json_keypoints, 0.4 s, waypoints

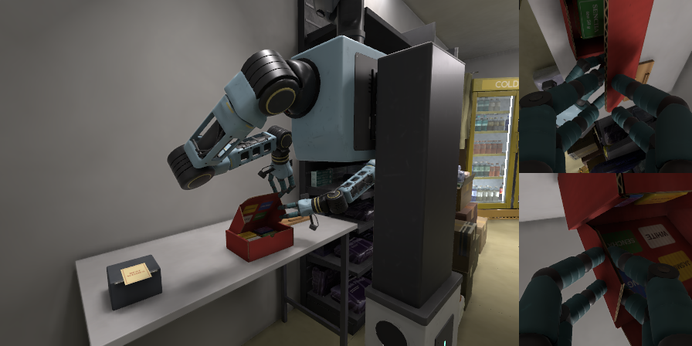R 412 -101 129, 85 44 -28, -41 90 16, 0, tips 18 -7 131, 19 7 132, -19 10 131, -19 -6 131. L 359 -50 233, 35 -34 -87, 93 -1 38, 11, tips 18 13 130, 19 -14 131, -19 -14 131, -19 14 131. Base. Camera -292 536 398, 80 -59 -11, -60 -80 -3
{"right": {"points": [309.9, -154.1, 161.6, 416.5, -110.0, 126.9, 408.2, -92.1, 130.2], "thumb": [18.3, -7.3, 131.1], "index": [18.6, 7.3, 132.0], "middle": [-18.6, 9.8, 131.4], "ring": [-18.6, -5.6, 130.6]}, "left": {"points": [316.8, -8.3, 337.3, 373.3, -49.6, 238.6, 344.6, -49.4, 226.9], "thumb": [18.5, 12.8, 130.1], "index": [18.6, -14.4, 131.1], "middle": [-18.6, -14.4, 131.3], "ring": [-18.6, 14.1, 130.8]}, "base": [0.0, 0.0, 0.000]}

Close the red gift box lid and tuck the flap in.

{"right": {"points": [310.4, -154.4, 162.5, 417.1, -110.2, 128.5, 408.6, -91.9, 131.9], "thumb": [18.3, -0.7, 128.7], "index": [17.6, -9.5, 123.1], "middle": [-18.6, -7.6, 122.3], "ring": [-18.6, 2.3, 127.1]}, "left": {"points": [307.1, -7.5, 308.3, 367.0, -49.0, 211.5, 336.6, -48.8, 198.3], "thumb": [18.8, 14.8, 130.9], "index": [18.6, -14.1, 130.9], "middle": [-18.6, -14.3, 131.4], "ring": [-18.6, 14.9, 130.5]}, "base": [0.2, 0.0, 0.000]}
